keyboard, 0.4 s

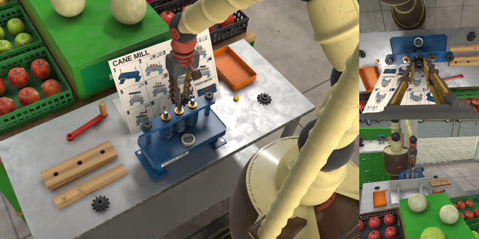R 34 941 808, 0 100 0, -85 0 -52, 26. Base. Camera 1233, 3 80 60, 100 -3 0

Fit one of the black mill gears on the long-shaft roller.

> f10 x26
